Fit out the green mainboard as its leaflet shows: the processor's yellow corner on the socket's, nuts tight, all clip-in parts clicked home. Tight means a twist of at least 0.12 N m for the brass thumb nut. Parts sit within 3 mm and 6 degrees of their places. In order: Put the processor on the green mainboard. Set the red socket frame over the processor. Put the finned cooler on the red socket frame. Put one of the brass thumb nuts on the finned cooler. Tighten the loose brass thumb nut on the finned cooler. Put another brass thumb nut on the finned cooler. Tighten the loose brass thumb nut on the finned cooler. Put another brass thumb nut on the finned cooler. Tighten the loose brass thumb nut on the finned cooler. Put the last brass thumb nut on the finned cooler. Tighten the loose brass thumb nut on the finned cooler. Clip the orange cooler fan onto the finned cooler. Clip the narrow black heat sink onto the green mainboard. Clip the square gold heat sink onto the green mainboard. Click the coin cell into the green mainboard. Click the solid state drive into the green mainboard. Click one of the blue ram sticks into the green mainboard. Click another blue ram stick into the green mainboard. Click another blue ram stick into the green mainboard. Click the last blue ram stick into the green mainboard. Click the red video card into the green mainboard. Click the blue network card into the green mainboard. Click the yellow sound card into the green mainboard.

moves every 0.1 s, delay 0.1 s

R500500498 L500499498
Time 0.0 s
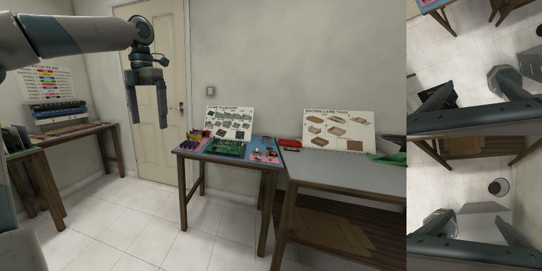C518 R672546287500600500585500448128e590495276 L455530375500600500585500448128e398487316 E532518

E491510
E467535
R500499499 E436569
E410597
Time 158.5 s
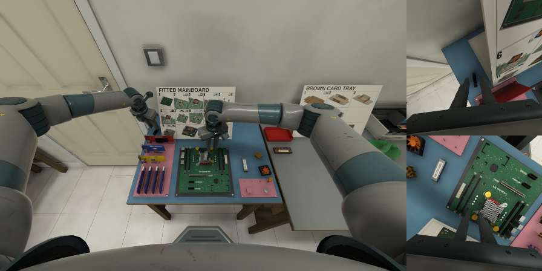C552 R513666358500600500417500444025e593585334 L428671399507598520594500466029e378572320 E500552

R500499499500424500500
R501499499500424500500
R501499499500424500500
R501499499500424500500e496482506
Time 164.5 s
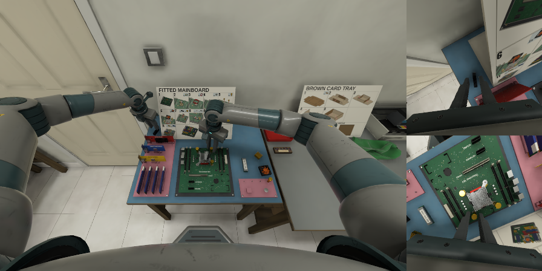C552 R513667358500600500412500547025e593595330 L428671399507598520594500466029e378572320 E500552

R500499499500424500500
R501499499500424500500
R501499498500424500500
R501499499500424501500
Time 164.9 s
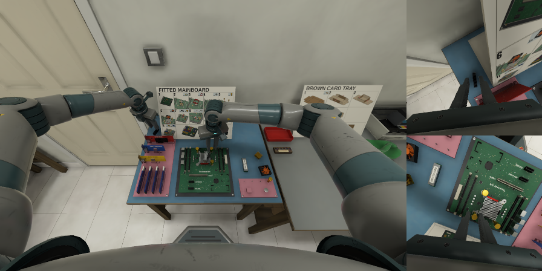C552 R513667358501600500407501464025e593587333 L428670399507598520594500466029e378572320 E500552

R501499498499424500500
R501498499499423500500
R500499499500423500500
R500499499500424500500
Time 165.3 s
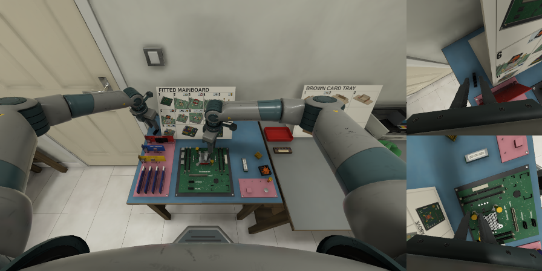C552 R513666358500600500467500406025e593582335 L428670399507598520594500466029e378572320 E500552

R501499499500424500500
R501498499500424500500
R501499499499424500500e496484505
R501499499499424500500
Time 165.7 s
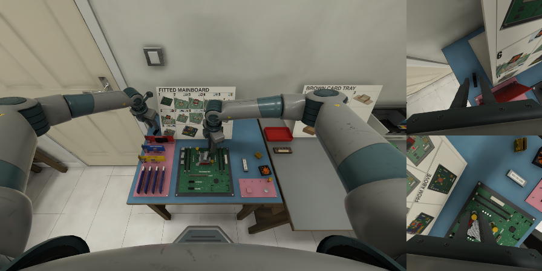C552 R513666358500600500559500419025e592576337 L428670399507598520594500466029e378572320 E500552

R501499500500424500500
R501499499500424500500
R501499499500424500500
R501499498500424500500
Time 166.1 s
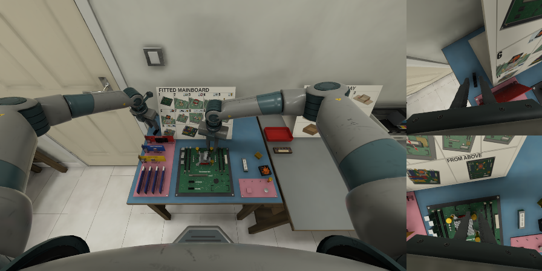C552 R513667358500600500600500492025e591571338 L428671399507598520594500466029e378572320 E500552

R500499499500423500500
R501499499500423500500
R500499499500428500500
R501499499500448500500
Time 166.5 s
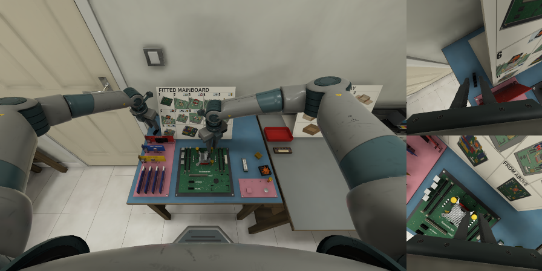C552 R513667358500600500571500570025e590568339 L428671399507598520594500466029e378572320 E500552

R501499499500471500500e496494502
hold
R501499499
hold
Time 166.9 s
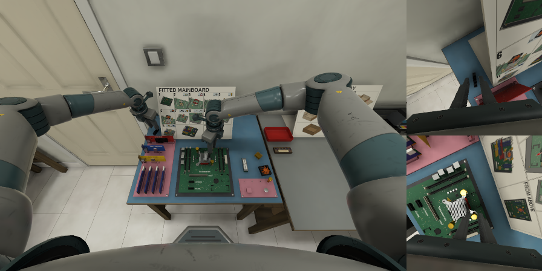C552 R513667358500600500551500586025e589566340 L428671399507598520594500466029e378572320 E500552

hold
R501499499500524500487
R501499499500548500500
R501499499500567500500
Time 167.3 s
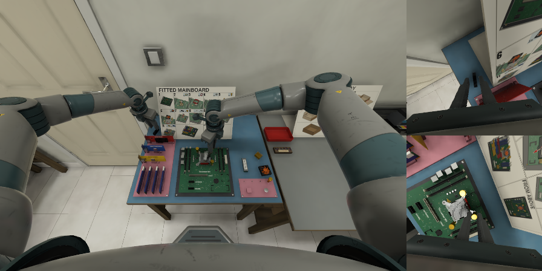C552 R513667358500600500561500579017e589566340 L428670399507598520594500466029e378572320 E500552

R501499499500574500500
R501499499500575500493
R501499500500576500504
R501499500500576500500e502512497
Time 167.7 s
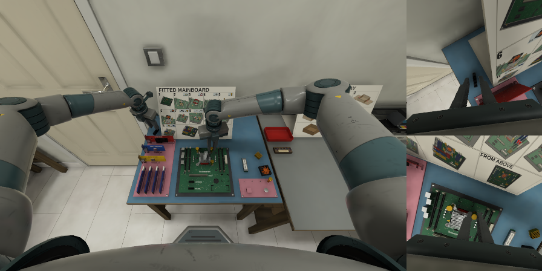C552 R513667358500600500599500510017e591570339 L428670399507598520594500466029e378572320 E500552

R501499500500576500500
R501499500500576500500
R501499500500576500500
R501499500501577500500
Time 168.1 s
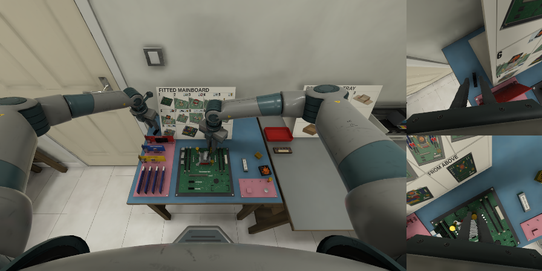C552 R513667358500600500573500431017e591574338 L428671399507598520594500466029e378572320 E500552

R502499499501577500500
R502499499500576500500
R502499499500576500500e501514496
R502499499500576500500
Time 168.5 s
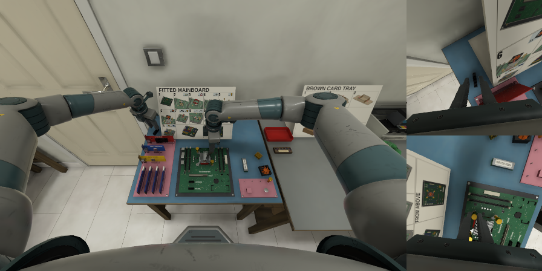C552 R513667358500600500495500400017e593579336 L428671399507598520594500466029e378572320 E500552

R502499499500576500500
R502499499500576500500
R501499499500576500500
R501499499500576500500
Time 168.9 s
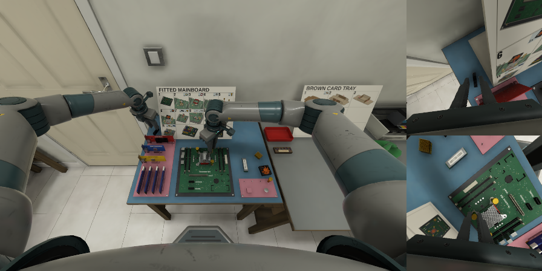C552 R513667358500600500421500439017e594584334 L428670399507598520594500466029e378572320 E500552

R501499499500576500500
R501499499500576500500
R501499499500576500500e497517494
R501499499500576500500
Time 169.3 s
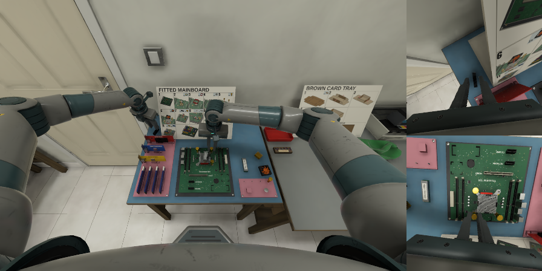C552 R513667358500600500402500520017e594591332 L428670399507598520594500466029e378572320 E500552

R501499499500576500500
R501498499500576500500
R501498499500572500500
R501498499500553500500
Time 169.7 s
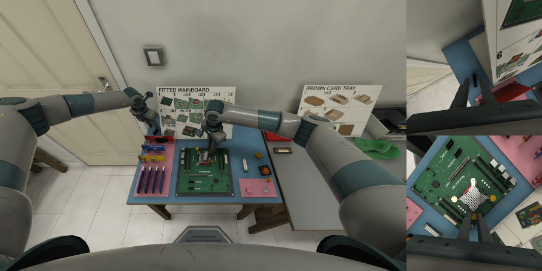C552 R513667358500600500460500592017e593599328 L428670399507598520594500466029e378572320 E500552

hold
hold
hold
R501498499500501500500
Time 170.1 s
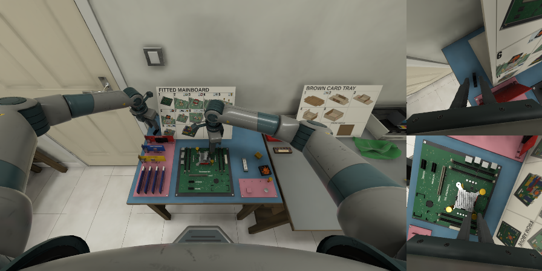C552 R513667358500600500485500599017e592601327 L428670399507598520594500466029e378572320 E500552

hold
hold
R501498499500476500510
R501498499500452500508
R501499499500433500500
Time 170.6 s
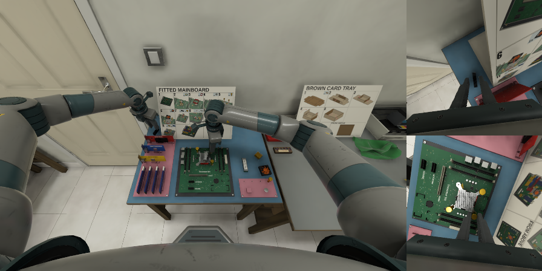C552 R513666358500600500481500598027e592600328 L428670399507598520594500466029e378572320 E500552

R501500499500426500500
R501500499500424500500e501477510
R501499499500424500500
R501499498500424500500
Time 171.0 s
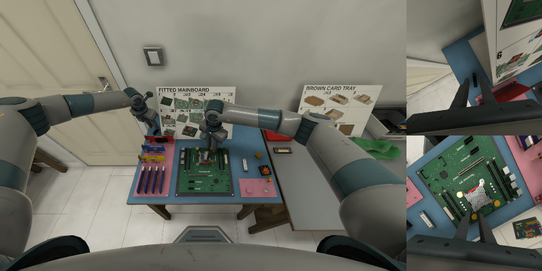C552 R513667358500600500411500546025e593592331 L428670399507598520594500466029e378572320 E500552

R501499499500424500500
R501499499500424500500
R501499499500424500500
R500498499500424500500
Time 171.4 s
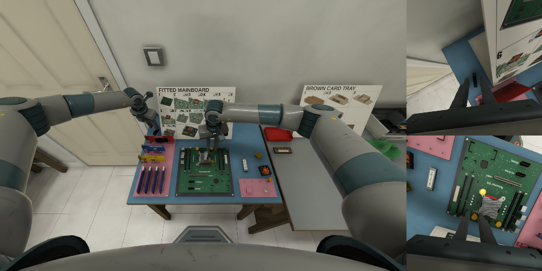C552 R513667358500600500407501463025e593586334 L428671399507598520594500466029e378572320 E500552

R500499498499424500500
R500499499499424500500
R501499499499424500500e498482506
R501499499500423500500
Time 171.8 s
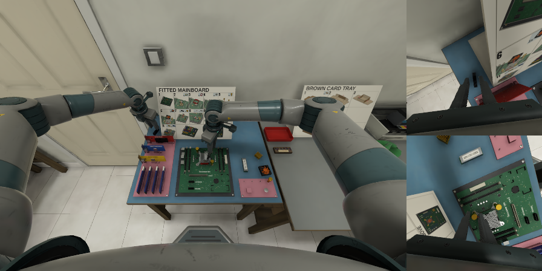C552 R513667358500600500468500405025e592581336 L428671399507598520594500466029e378572320 E500552

R501499499500423501500
R501499499500424500500
R501499499500424500500
R501499499500424500500
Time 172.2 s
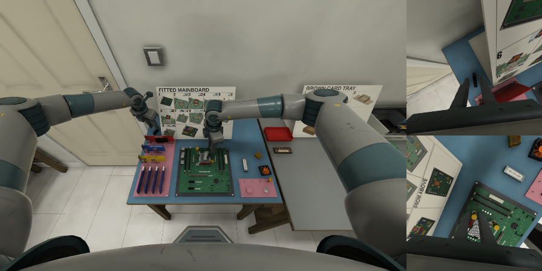C552 R513667358500600500551500414025e592575337 L428670399507598520594500466029e378572320 E500552

R501499499500428500500
R501499499500448500500
R501498499500471500500
hold
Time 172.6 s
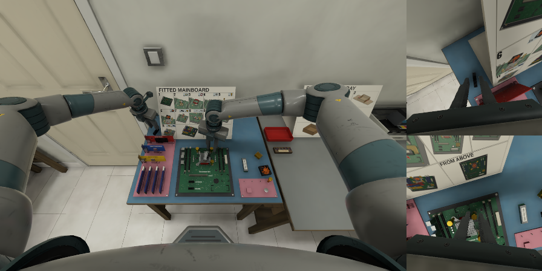C552 R513667358500600500595500470025e591572338 L428670399507598520594500466029e378572320 E500552

hold
R500499499500499500500
hold
hold
R501499499
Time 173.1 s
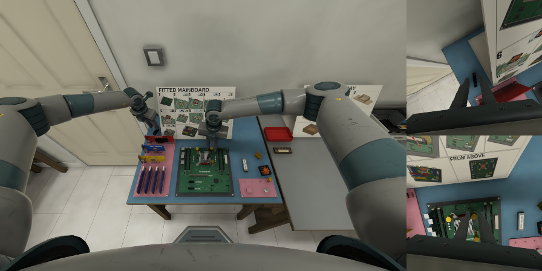C552 R513666358500600500597500476025e591572338 L428670399507598520594500466029e378572320 E500552

R501499499500513500475
R501499499500535500500e500504499
R501499499500556500500
R501499499500569500500
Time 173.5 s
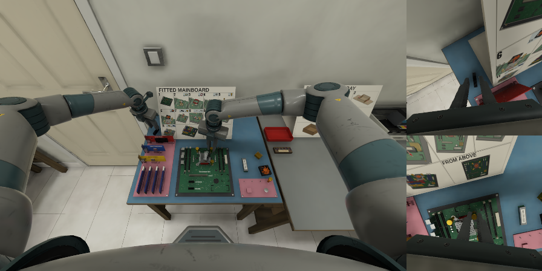C552 R513666358500600500590500456016e591573338 L428670399507598520594500466029e378572320 E500552

R501499499500575500500
R501499499500577500500
R501499499500578500500
R501499499500577500500
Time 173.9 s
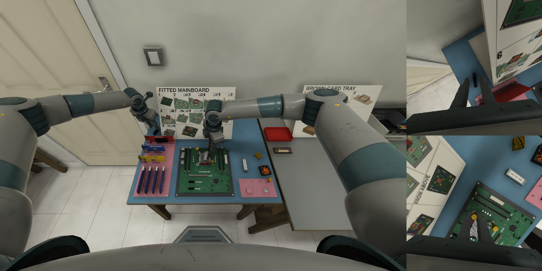C552 R513667358500600500528500404016e592577337 L428671399507598520594500466029e378572320 E500552

R501499499500578500500e500515496
R501499499500578500500
R501499499500578500500
R501499499500577500500
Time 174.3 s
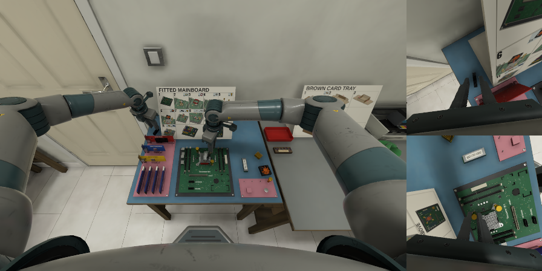C552 R513666358500600500444500417016e593582335 L428670399507598520594500466029e378572320 E500552

R501499499500577500500
R501499500501577500500
R501499499501573500500
R501499499501564500500
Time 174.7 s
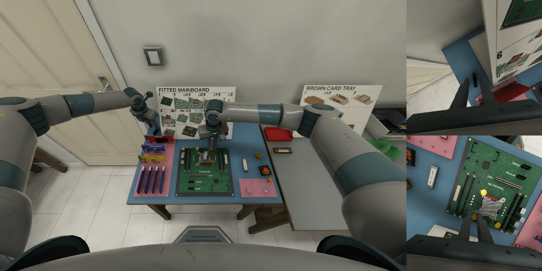C552 R513666358500600500401500490016e593588333 L428670399507598520594500466029e378572320 E500552

R501499500500555500500e498512496
R501499500500550500500
R501499499500548500500
R501499499500547500500
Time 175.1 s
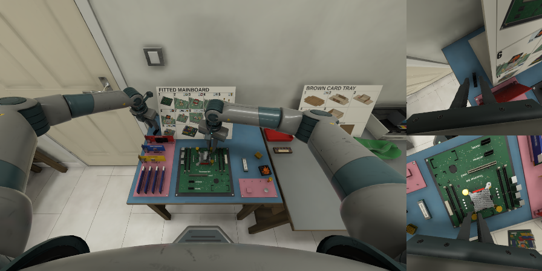C552 R513666358500600500414500551016e593592331 L428670399507598520594500466029e378572320 E500552

R501499499500540500500
R501499499500526500500
hold
hold
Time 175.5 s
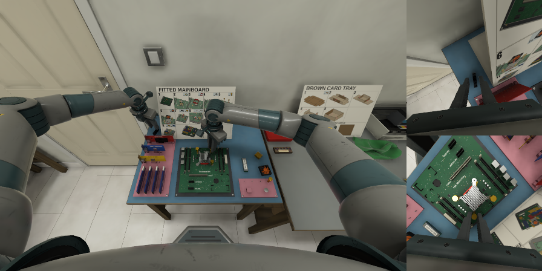C552 R513666358500600500441500581017e593596330 L428670399507598520594500466029e378572320 E500552

hold
hold
R501499499500501500510
hold
hold
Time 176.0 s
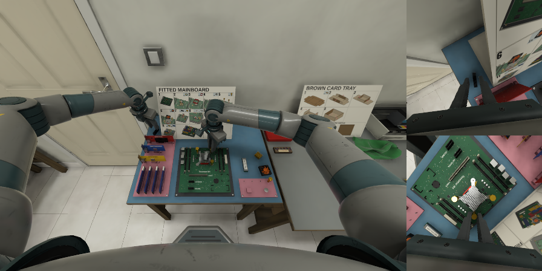C552 R513666358500600500443500582027e593596330 L428670399507598520594500466029e378572320 E500552

hold
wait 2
R502489498
R505479496500497500500
R519474489500486500500
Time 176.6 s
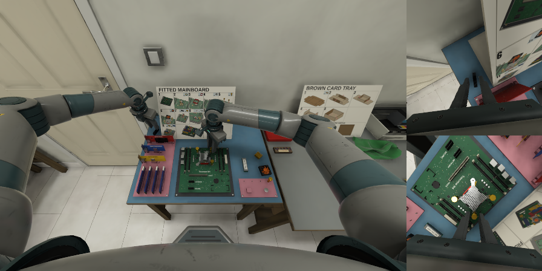C552 R513665358500600500443500582026e594595330 L428670399507598520594500466029e378572320 E500552

R534477481500472500500
R547483474500459500500
R553489470500451500505
R553493469500447500500e553479480
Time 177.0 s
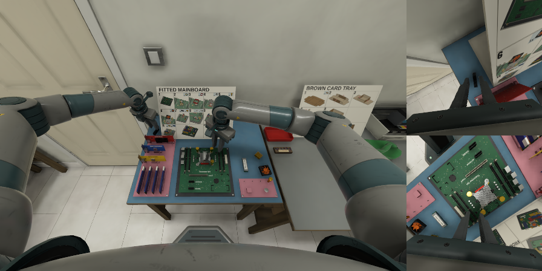C552 R523658352500600500420500560028e607589327 L428670399507598520594500466029e378572320 E500552

R552497469499446500500e551479478
R550498471499446500500e548479476
R550499472499446499500
R549501472500446500500
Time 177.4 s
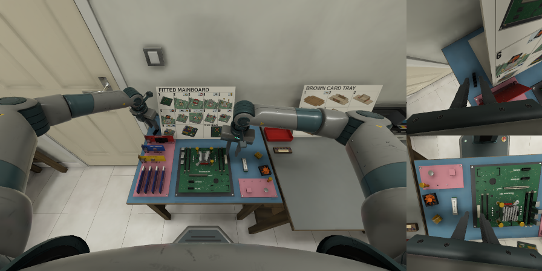C552 R538657344500600501401500511031e620584321 L428670399507598520594500466029e378572320 E500552

R549502471500446500500
R549502471500446500500
R550503471499445499500
R552505470499445499500e541480461
